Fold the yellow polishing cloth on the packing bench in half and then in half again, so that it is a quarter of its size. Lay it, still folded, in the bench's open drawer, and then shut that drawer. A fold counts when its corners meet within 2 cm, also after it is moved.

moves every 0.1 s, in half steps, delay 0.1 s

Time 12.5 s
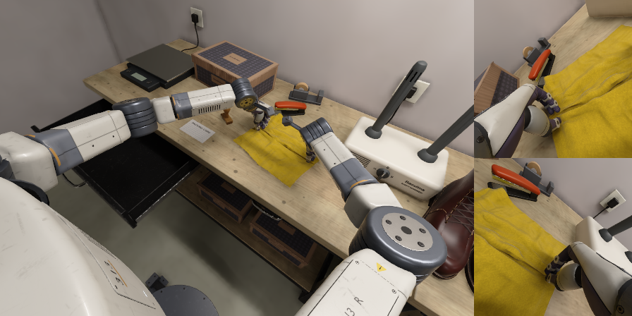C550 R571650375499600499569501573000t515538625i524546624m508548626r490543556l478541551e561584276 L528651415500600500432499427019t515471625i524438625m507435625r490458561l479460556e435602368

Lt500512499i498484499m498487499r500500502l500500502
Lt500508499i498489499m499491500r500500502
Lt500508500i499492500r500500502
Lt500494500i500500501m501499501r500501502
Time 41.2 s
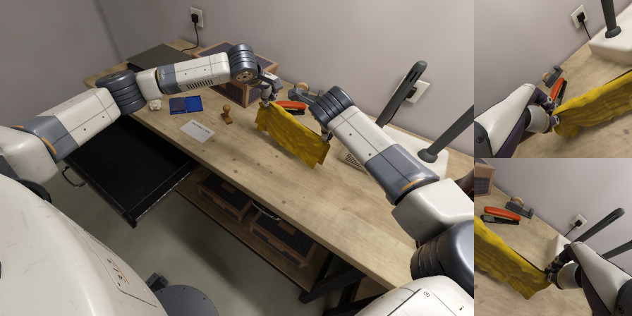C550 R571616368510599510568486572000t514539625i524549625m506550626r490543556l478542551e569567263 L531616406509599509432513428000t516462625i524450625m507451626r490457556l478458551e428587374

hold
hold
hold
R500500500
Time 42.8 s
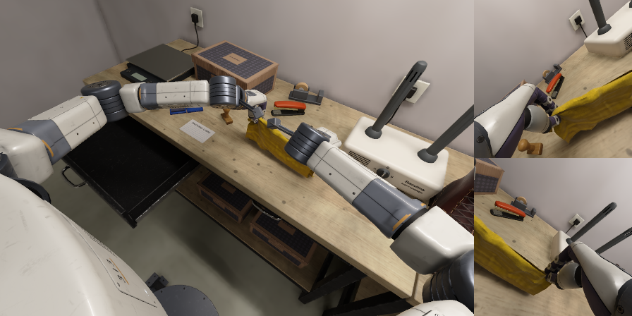C550 R561627357519596519566473570000t514539625i524549625m506550626r490543556l478542551e573571257 L521626395518596519434526429000t516462625i524450625m507451626r490457556l478458551e415595375

R459560456517500487500 L459560456517502485500
R464550463514500488500e501532494 L464550461513500486500
R466536472510500490500e491470527 L471536468510500490500
R468532476508500491500e475406562 L476532475510500492500e472524489
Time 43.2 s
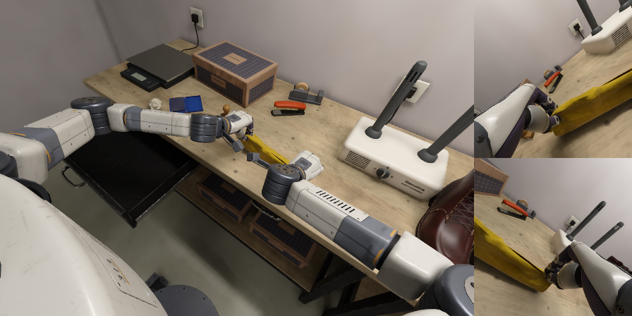C550 R553638349527591530563460566000t514539626i524549625m506550626r490543556l478542551e573580254 L513637387528591529437541433000t516462625i524450625m507451626r490457556l478458551e402606372

R470532472510500492500e447370590 L472534475510500492500e470522486
R468536464510502490500e416378615 L466538465512500490500e463532481
R471534458510502488500e407418609 L462538461512500488500e461534479
R475526467e439470568 L470528466
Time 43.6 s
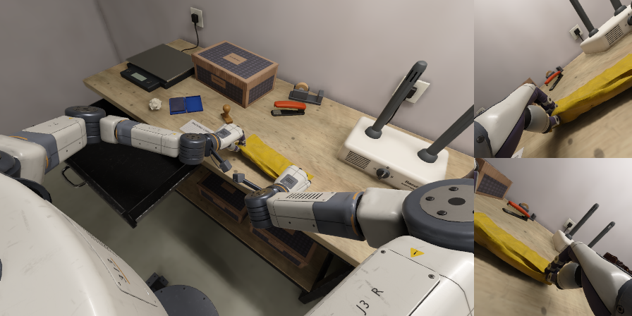C550 R546645342534587537559450563000t514539625i524549625m506550626r490543556l478542551e563558271 L507645380534587537440550437000t516462625i524450625m507451626r490457556l478458551e395612369

R482518478502502498500e474500532 L482518478503500496500
R492510488 L496506489
hold
L500500502
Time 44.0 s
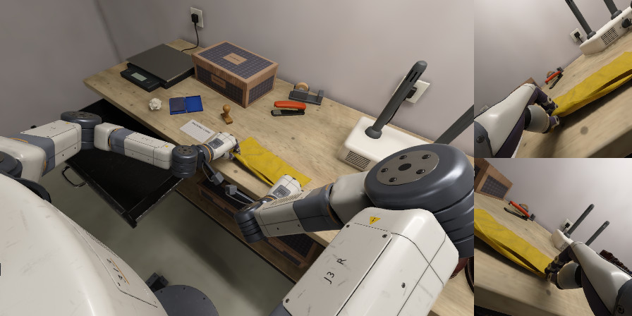C550 R543647338536585539559447561000t514539625i524549625m506550626r490543556l478542551e555555281 L504648376537585539442553438000t516462625i524450625m507451626r490457556l478458551e391615367

L498500502
hold
hold
hold
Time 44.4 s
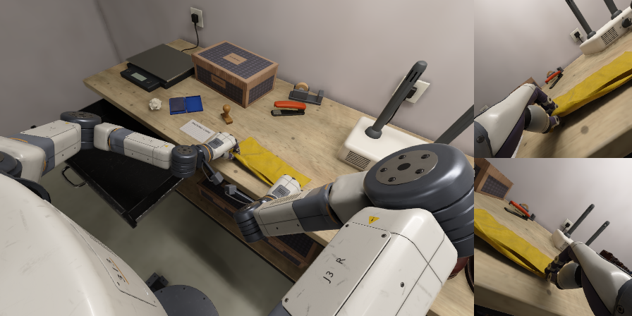C550 R543647338536585538559447561000t514539625i524549625m506550626r490543556l478542551e555555281 L503648376537585539442553438000t516462625i524450625m507451626r490457556l478458551e391615367

R502500500
R502500500
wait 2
Rt502514496i499495498m500495497 Lt500489497i499504499m499505497
Rt501505498i500503500m500503499r500498502l500500501 Lt500498498i500495500m500496499r500501502l500500501
Rt501492499i500511501m500514500r500499504l501498506 Lt499511500i501484501m500484500r500501504l501502505
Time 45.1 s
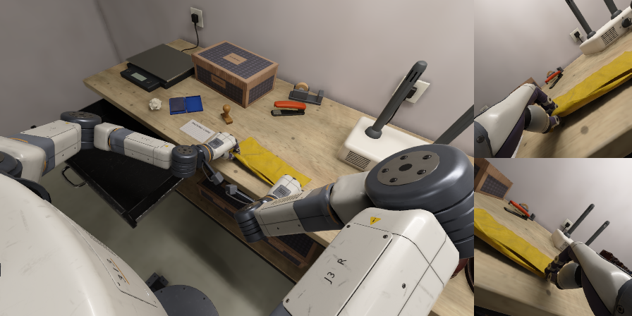C550 R544647338536585538559447561000t514539626i524549625m506550626r490543556l478542551e555555280 L503648376537585539442553438000t516462625i524450626m507451626r490457556l478458551e391615367

Rt500484499i500515500m500519500r500498509l501498507 Lt499518500i501480501m500481500r500502509l501503506
Rt500483500i500518501m500516500 Lt499517501i500483500m499482500l501502506
Rt500490500i500513500l500499503 Lt500510500i499490499m499489500
Rr500500502 Lr500500502
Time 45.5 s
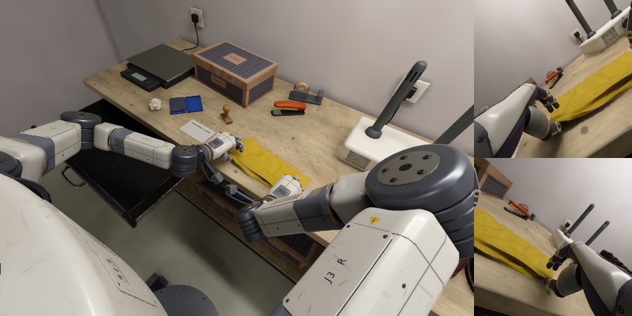C550 R544647338536585538559447561025t515526625i524565626m507568625r490541564l479540558e555555280 L503648376537585539442553438029t515475625i525431626m506431626r490459564l479461557e391615367

Ri500502499 Lt500506500m500498500l500500501
hold
Lt500506500
Lt500506500
Rt500499500 Lt500506500
R497498495 L496500497t500506501
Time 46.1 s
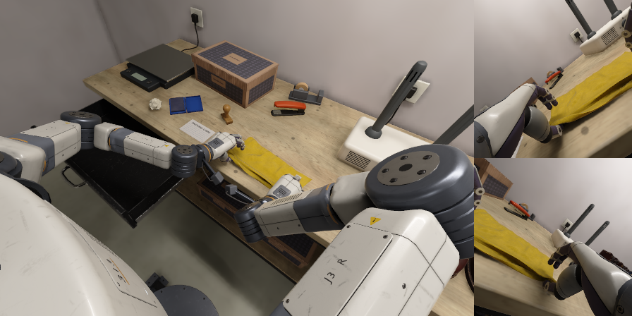C550 R544647338536585538559447561033t515523624i524571625m506571625r490541566l478539559e555555280 L503647376537585539442553438038t515479624i524426625m506426626r490459566l479461559e391615367

R487492483498500500500 L484494485t500506501
R484474475495498503500 L476482475499502504500t500506501
R496444475486494510500e529444438 L476462475494508511500
R518420481477490516500e560434381 L486446487487514518500t500499500
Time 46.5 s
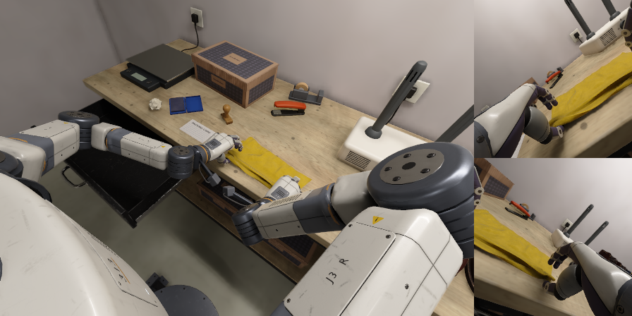C550 R542645336535586537559449562034t515522624i524571625m506571625r490541566l478539559e556553279 L501646374536585538441552438043t515484625i524426625m506426626r490459566l479461559e389614367

R542412483474488522500e569446344 L504442509484518523500t500496500
R565418479474486522500e563468328 L523450529481520525500
R581440470474486522500e552496333 L534468549481520527500
R589464459474486522500e542526345 L536488559481520527500
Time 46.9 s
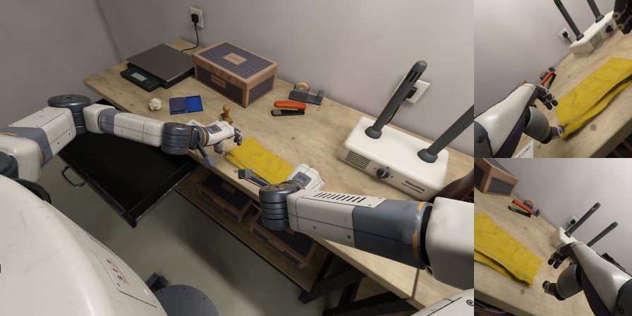C550 R549629331521595523559469574034t515522624i524571625m506571625r490541566l478539559e568542250 L500635374526593525427536442041t515482625i524426625m506426626r490459566l479461559e389602372

R594480454478488518500e530542365 L537502564479520525500
R594488450483490513500e521554384 L538510562479518525500
R595492446491494506500e513564395 L536516557481518525500
R595494446e507572404 L534520551484518522500
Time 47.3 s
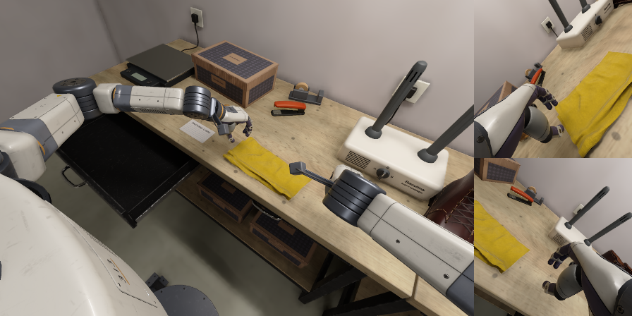C550 R567623321506599509556489582034t515522624i524571625m506571625r490541566l478539559e575549222 L507635387510599509415513449040t515481625i524426625m506426626r490459566l479461559e398593376

R589496447e498556418 L526520537489512514500
R582494450 L517516528495506507500
R562494462 L508510514
R539494476
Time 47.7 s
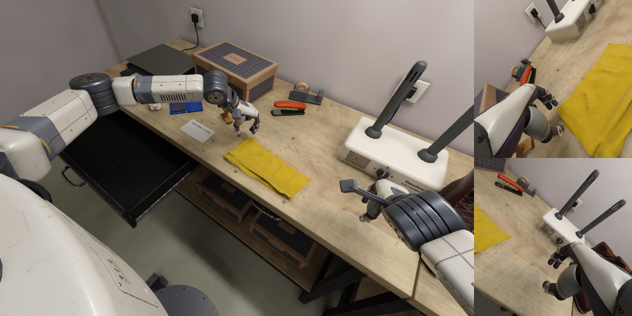C550 R586622310505600508555491583034t515522624i524571625m506571625r490541566l478539559e575560204 L513639395499600499410499457040t515481625i524426625m506426626r490459566l479461559e409591377

R518498489
hold
hold
hold
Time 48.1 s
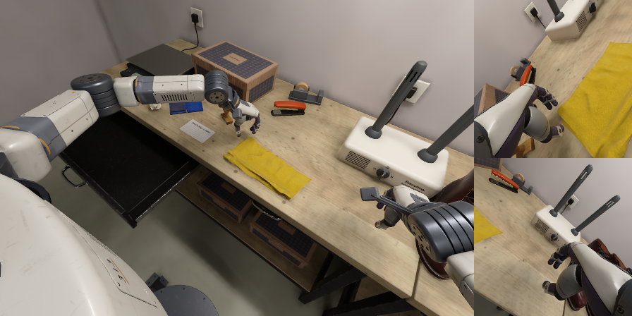C550 R591621307505600508555491583034t515522624i524571625m506571625r490541566l478539559e574562200 L513639395499600500410499457040t515481625i524426625m506426626r490459566l479461559e409591377

hold
hold
hold
R498500502
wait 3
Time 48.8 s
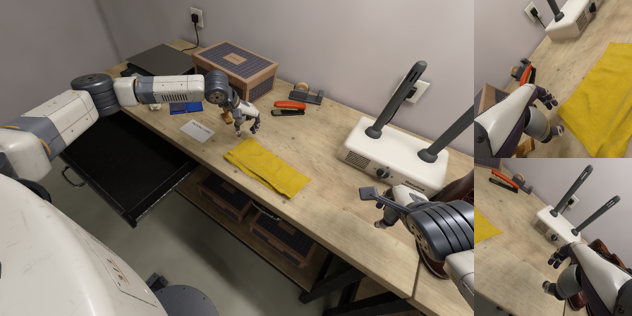C550 R591621307505600508555491583034t515522624i524571625m506571625r490541566l478539559e574562201 L513639395499600500410499457040t515481625i524426625m506426626r490459566l479461559e409591377

L502514502
L506530503
R500500500 L506542503
L506544503500498500500
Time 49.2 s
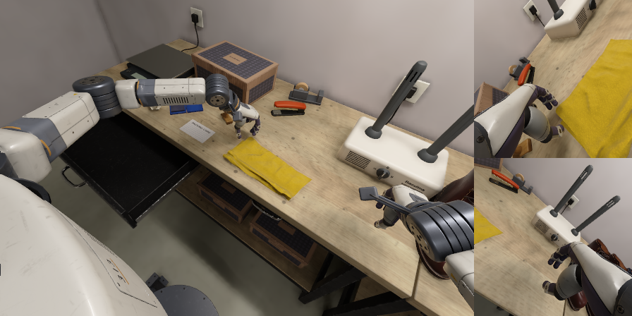C550 R591621307505600508555491583034t515522624i524571625m506571625r490541566l478539559e574562201 L514643396499600499410499457040t515481625i524426625m506426626r490459566l479461559e410593376

L502536502
L500526500
L500518500
L500514500
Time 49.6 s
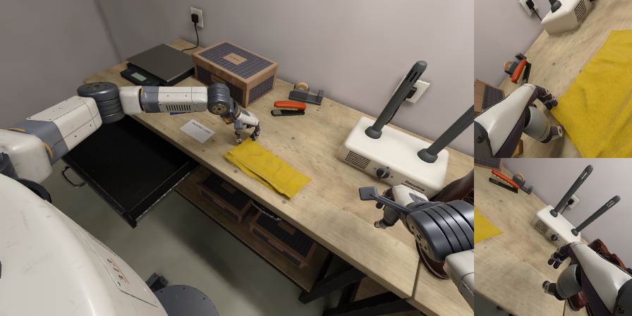C550 R591621307505600508555491583034t515522624i524571625m506571625r490541566l478539559e574562200 L514650396499600499410499456040t515481625i524426625m506426626r490459566l479461559e411596375

L500510500
hold
hold
L498510500500504500500t500493500i500505500m500506500
L498510500500506500500t500487500i500512500m500512500
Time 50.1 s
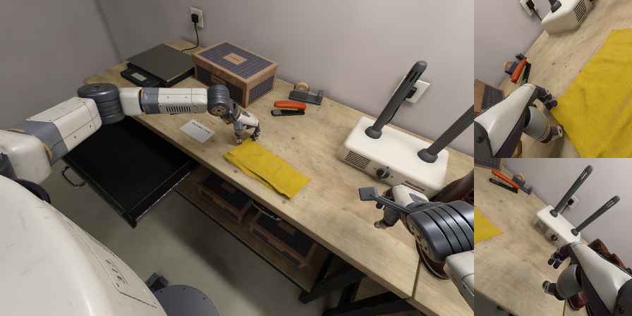C550 R590621307505600508555491583034t515522624i524571625m506571625r490541566l478539559e574562200 L514650396500600500410500456040t515481625i524427625m506427625r490459566l479461559e411597375

L498510500500506502500t500490500i500509500m500508500
L500512502500506502500t501491498i499503499m500502499r500500499
L502512502500508500500t501486496i499505498m500505498r500500497l501500498
L502510502500508500500t501482495i499506498m500507497
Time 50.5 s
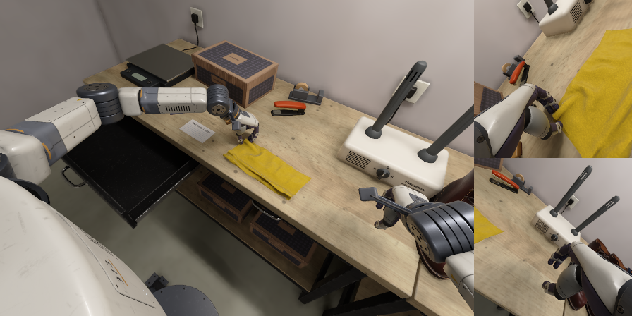C550 R590621307505600508555490583034t515522624i524571625m506571625r490541566l478539559e574562200 L514650396499600500408499460023t515474625i524436625m506436625r490459566l479461559e410597375

L500508502500506500500t501487497m500506498r500500497l501500497
L498506500498506500500r500500497
L496506499500506500500i500502500m500501500r500500497l501500497
L496506499500506500500t500498499i500502500m500502500r500500497
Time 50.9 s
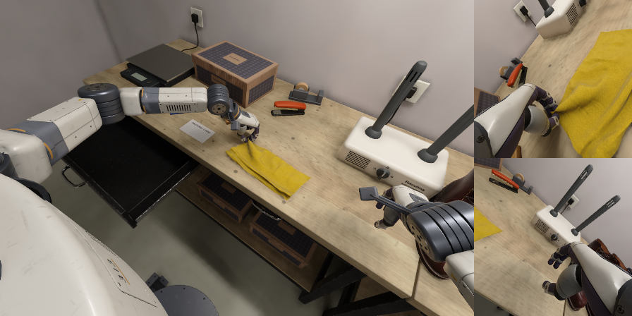C550 R591621307505600508555491583034t515522624i524571625m506571625r490541566l478539559e574562200 L515651396500600500406500465001t516458621i523442623m506442622r490459562l479461556e410597375

L498506500t500497499r500500497l500500498
L498506500500502502500i500502500m500502500l500499498
Lt500499500r500499497
L498506500t500500501i500501501m500501501l500499499
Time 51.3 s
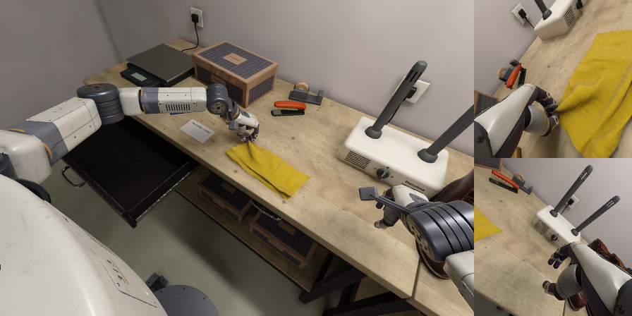C550 R591621307505600508555491583034t515522624i524571625m506571625r490541566l478539559e574562200 L514651396500600500406500467000t516458621i523443623m506443623r490460559l479461553e410597375

Lt500502502i500500501m500500501l500499499
L498504500t499503501i500498501m500498501r499500500
L498498500t499509501i501493501m500493501r500501502l500500503
L498492502t499515502i501488501m500488501r500501506l500501504
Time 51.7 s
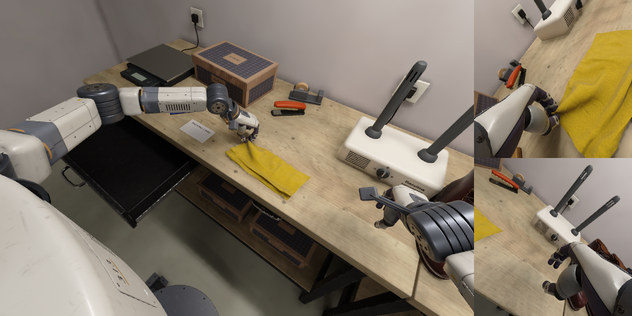C550 R591621307505600508555491583034t515522624i524571625m506571625r490541566l478539559e574562200 L514651396500600500405500467001t516460623i523443624m506443624r490459557l479459552e410597375

L500490502t500515502i501487501m500488501l500501507
L500486500t500510501
L500476498r500500502l501501502
L502466500500504500500r500500502l501500501
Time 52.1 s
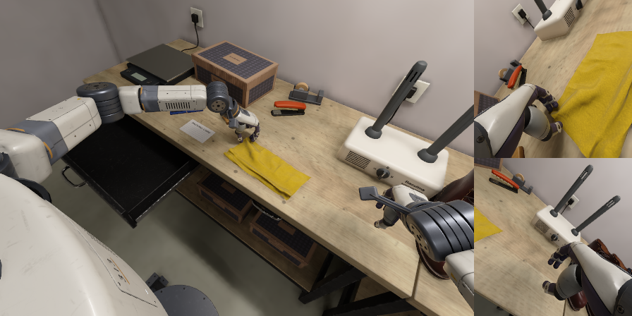C550 R591621307505600508555491583034t515522624i524571625m506571625r490541566l478539559e574562200 L514649396499600500405499467031t515476625i524430625m506430625r490460563l478461559e410596375

L504458501498508502500r500500502e505472507
L506460499498510502500r500500502e507474505
L506464499500510502500
L504476499500508502500
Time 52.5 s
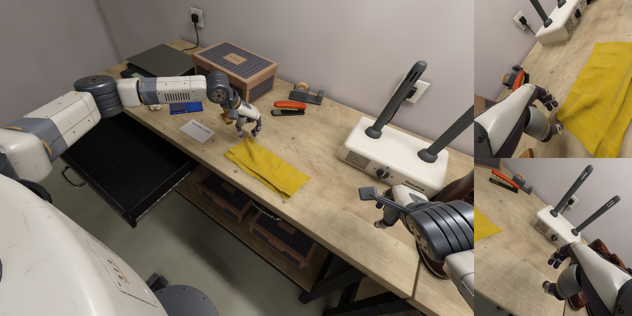C550 R591621307505600508555491583034t515522624i524571625m506571625r490541566l478539559e574562200 L515641396499600499404499472033t515477624i524429625m506429625r490460565l479461560e411592376

L502488500
hold
hold
R486504512t500499500i500501500m500501500 L495502495500496498500t500506500i500495500m500494500
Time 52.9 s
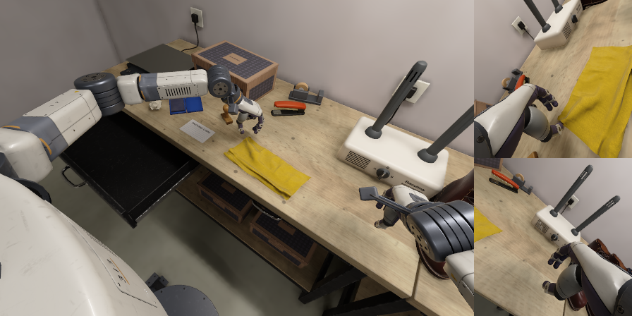C550 R591621307505600508555491583034t515522624i524571625m506571625r490541566l478539559e574562200 L515638396498600499403498475033t515477624i524429625m506429625r490460566l479461560e412591377

R467510525500502500500 L490502488500490498500
R444516541498504500500 L483504481500482498500i500496500
R430520552498506502500 L480506476503478496500
R422522561498508502500e510480589 L476506473503476496500
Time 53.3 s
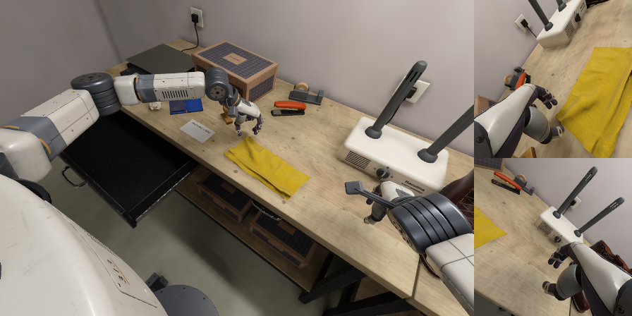C550 R584623312505600507556491582035t515522624i524572625m506572625r490541566l478539559e576561206 L514638393499600499405499468044t515483624i524424625m506424625r490460566l479461560e409591377

R417524564500508502500e507480599 L475506471503474496500
R416524562500506500500 L475506471500474498500
R416524562500506502500 L477506469500474498500
R416528560498506502500 L477506469503474496500
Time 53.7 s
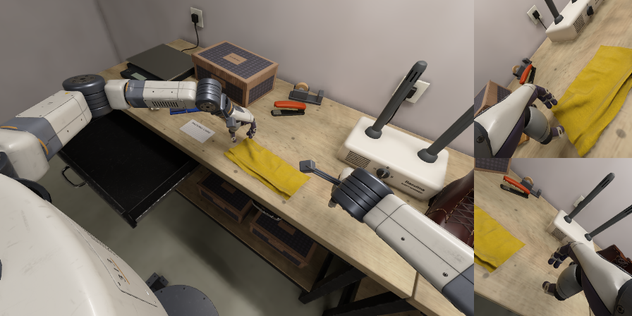C550 R568628324505600506560492579035t515522624i524572625m506572625r490541566l478539559e577557226 L509640388502600501412502452045t515483624i524424625m506423625r490460566l479461560e403592376

R418534559498508502500 L477506471503474496500
R422542551e477510604 L477506471501474496500
R429544542500506500500e476516591 L478504474500476498500
R444540529 L482504478502482498500
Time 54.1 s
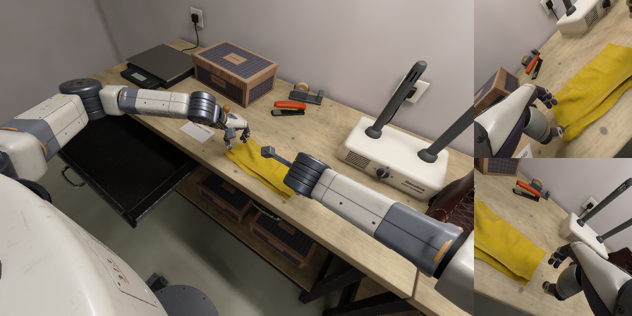C550 R550635336504600505564494577035t515522624i524572625m506572625r490541566l478539559e574559248 L504641382504600503423505436045t515483624i524424625m506423625r490460566l479461560e400595376

R462530518500504500500 L489504484502488500500
R482516507 L496502491500494500500
hold
hold
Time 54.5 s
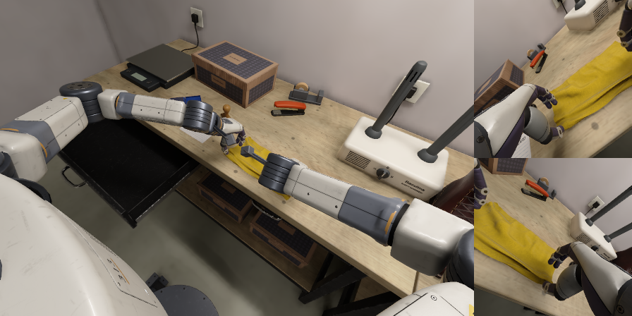C550 R542641341505600504566494575035t515522624i524572625m506572625r490541566l478539559e571562259 L501641378505600504430506429045t515483624i524424625m506423625r490460566l479461560e399597375

R500500500
hold
R500508500 L500508500
R500520500 L500520500
R500530500 L498530500e500506498
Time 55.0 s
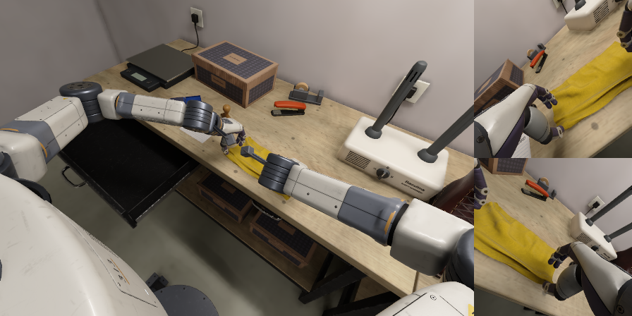C550 R542642341504600504566494575035t515522624i524572625m506572625r490541566l478539559e571562259 L501642378505600504430506429045t515483624i524424625m506423625r490460566l479461560e399597375

R500532500502500502500 L498534500
R500530500 L500530502
R500524500 L500524500
R500516500 L500514498
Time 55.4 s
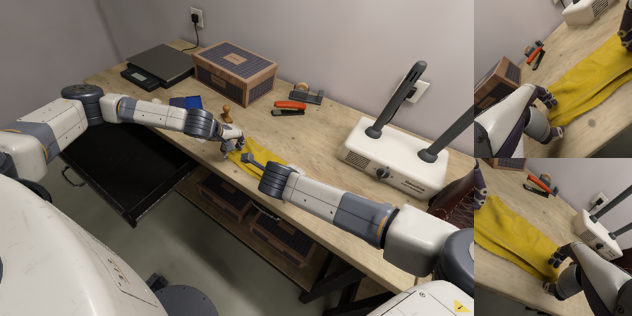C550 R542648341503600505566494575035t515522624i524572625m506572625r490541566l478539559e571567260 L501648378504600504430506429045t515483624i524424625m506423625r490460566l479461560e399599375

hold
hold
hold
R498500500t500505500i500495500m500495500 L498500500500498502500t500494500i500505500m500505500
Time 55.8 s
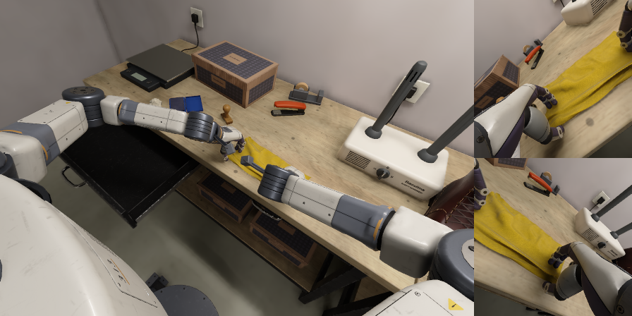C550 R542650341503600505566494575036t515522624i524572625m506572625r490541566l478539559e571568260 L501650378505600504430506429045t515483624i524424625m506423625r490460566l479461560e399600374

R496498497498500498500 L496500497
R497498495t500505500i500495500m500495500 L497500495t500494500i500505500m500505500
R495500495t500504500i500495500m500495500 L495500495t500495500i500505500m500505500
R495500495t500504500i500495500m500495500 L495500495t500496500i500505500m500505500
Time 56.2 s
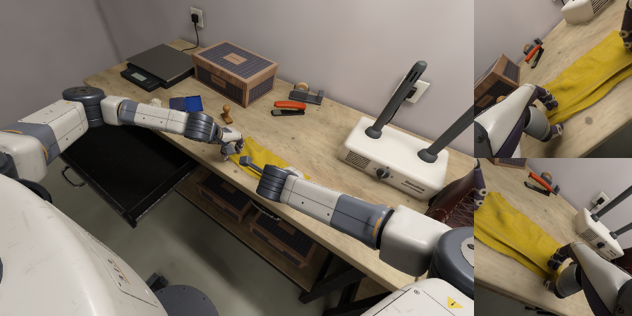C550 R541650340504600504566494575025t515527624i524567625m506567625r490541566l478539559e571568261 L500650378504600504431506428033t515477624i524429625m506429625r490460566l479461560e399600374

R495500495t500504500i500495500m500495500 L495500495t500496500i500505500m500505500
R497500495t500504500i500495500m500495500 L495500495t500496500i500505500m500505500
R497500495t500504500i500495500m500495500 L495500495t500495500i500505500m500505500
R497500495t500505500i500495500m500495500 L497498495t500495500i500505500m500505500
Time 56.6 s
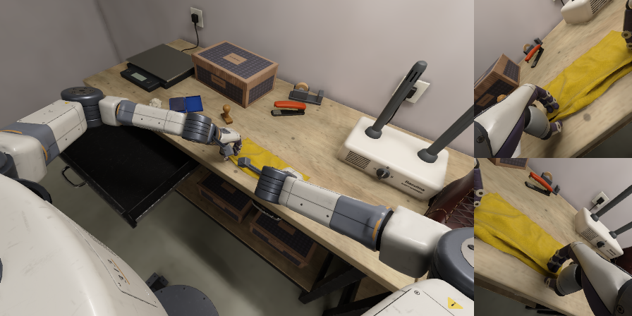C550 R540650339504600504566494575013t515532624i524560625m506560626r490541566l478539559e571568261 L499650376504600504431506428021t515472625i524436625m506435626r490460566l479461560e398600374

R495500495t500505500i499495500m500494500 L497498495t500495500i500505500m500505500
R495500495t500505500i499495500m500494500 L495500495t500495500i500505500m500505500
R495500495t500505500i500494500m500494500 L495500495t500495500i500506500m500506500
R497500495t500505500i500494500m500494500 L495500495t500495500i500506500m500506500
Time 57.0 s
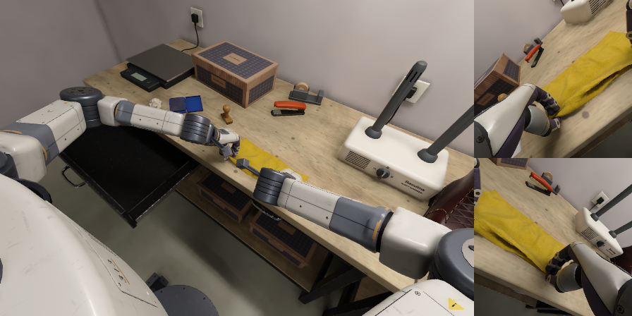C550 R539650338504600504566494575001t515538625i523554626m506553626r490541566l478539559e571568261 L498650375504600504431506428009t515466625i524442626m506442626r490460566l479461560e397600374

R497500495t500505500i500494499m500494500 L495500495t500495500i500506500m500506500
Rt500506500 L495500495t500495500i499506500m500506500
Rt500507499i500497499 L497500495t500495500i499507499m500506500
Ri499498499m499497498 L498500498t500493499m500506499
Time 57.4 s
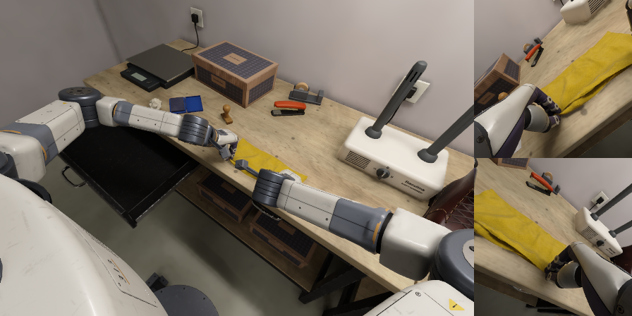C550 R538650337504600504566494575000t515540626i524549625m507549627r490541566l478539559e571568260 L497650374504600504431506428000t515461625i524448626m506449626r490460566l479461560e396600374

Rt500509497i498496499m499495497r500500499 Lt500492499
Rt501513495i497493498m499493496r500500497l501501498 Lt500491497i499504498m500505497
Rt501517493i497491496m499491495 Lt501485495i498507498m499508496r500499498l500500498
Rr500500497l501500497 Lt501481492i497509496m499510494r500500497
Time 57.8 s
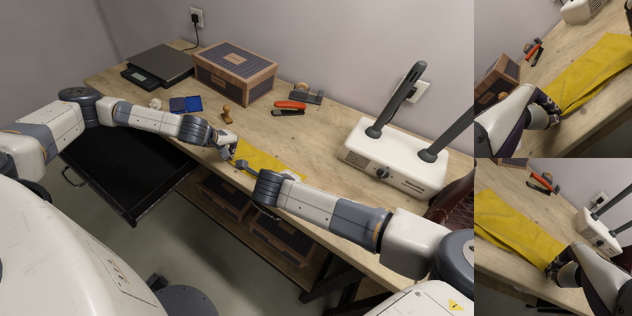C550 R539650337504600504566494575000t515542625i524549625m507548626r490541564l479539558e571568260 L497650374504600504431506428000t515461626i525450625m507449627r490460566l479461560e396600374

Rr500500497l500500498 Ll501500497
Rr500500497l500500498 Lt501481493r500500497
Rr500500497l500500498 Lr500500497l501500498
Rr500500497l501501498 Lr500500497l500500498
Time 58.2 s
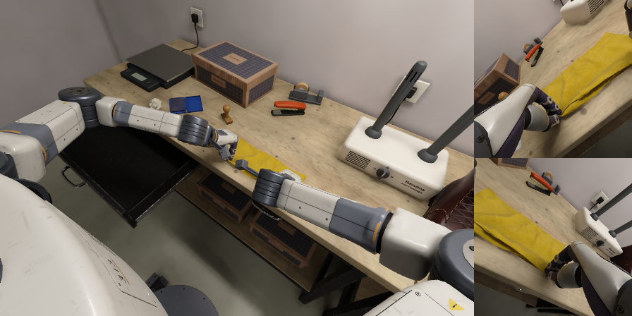C550 R539650337504600504566494575000t515542625i524549625m507548626r490540561l479540555e571568260 L497650374504600504431506428000t516461625i525451625m508450627r491460562l480461556e396600374

Rl500501498 Lr500500497l500500498
Rr500501498l500501498 Ll500500498
Rr500501498l500501498 Lr499499498l500499498
Lr499499498l500499498
Rr499501499l500501499
Lr500499499l500499499
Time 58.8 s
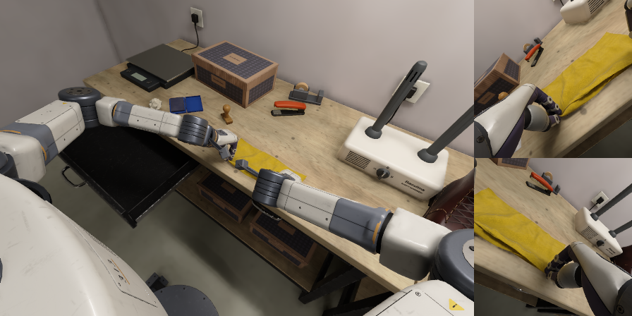C550 R538650337504600504566494575000t515542625i524549625m507548626r490542557l478542551e571568260 L497650374504600504431506428000t516461625i525451625m508450627r490459557l479459552e396600374

Rr500501499 Ll500499499
Rr500501499 Lr500499499
Lr500499499
Lr500498499
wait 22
Rt501514494i498493497m498493495 Lt501482493i497508497m497509495
Rt500504497i500501500m500502498r500499502l501499502 Lt500492497i498499500m498500498r500502502l500500501
Rt500489500i501514502m501516501r500498507l501497504 Lt500507499i500487501m500486500r500501503l501502506
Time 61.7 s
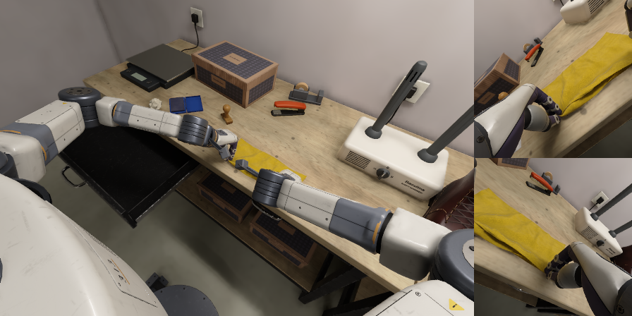C550 R539650337504600504566494575000t515543624i525549625m506548626r490543556l478542551e571568260 L497650374504600504431506428000t515461625i525451625m507450627r490457556l478459551e396600374

Rt500480501i500521501m500518501r500498505l501498507 Lt500516499i500480501m499481499r500501506l501502505
Rt499481501i500516501m500517500r500499503 Lt499518500i500483500m499482499r500501505l500501503
Ri499510499m499510499r500500502l500500504 Lt499511500i499490499m499491499l500500502
Ri499504499r500500502 Lr500500502
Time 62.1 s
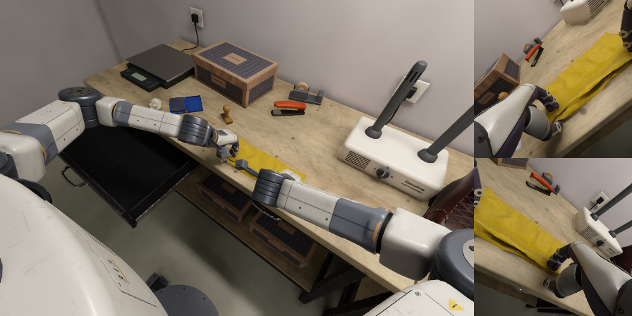C550 R538650337504600504566494575028t515524625i525568626m506568626r490540562l479540558e571568260 L497650374504600504431506428030t515476624i524431626m506430625r490459562l478460556e396600374

Rt500499500m500502500r500500502 Lt500501500r500500502l500500502
Rr500500502 Ll500500502
Rr500500502 Lr500500502
hold
R498498498r500500501 L498500498r500501501
R497498495 L496498497r500501501
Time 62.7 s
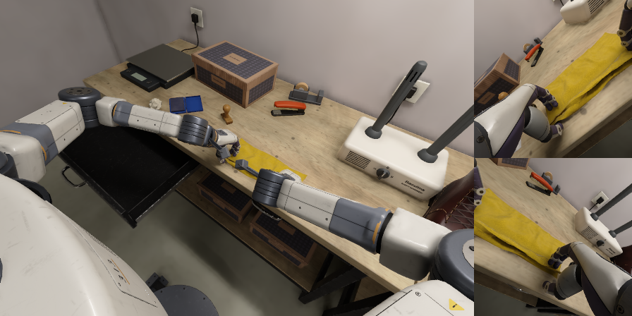C550 R538650337504600504566494575033t515522625i524571625m506571625r490540565l479539560e571568260 L497650374504600504431506428034t515478624i524429625m506429625r490459565l478461559e396600374

R497498495 L496498497
R497492495 L496490497
R498474498 L496474497
R501454496 L499456496500502500500
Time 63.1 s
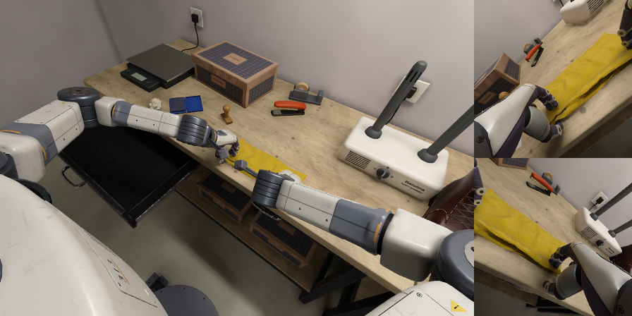C550 R538649336504600504566494575033t515522625i524571625m506571625r490540566l479539560e571567260 L496649374504600504430506428034t515478624i524429625m506429625r490460566l478460559e396600374

R508430489 L508444491500510500500e504468509
R522416482 L519442487500520500500
R550426468502496500500 L529454485500530502500
R573450458502494500500 L538472482500536502500
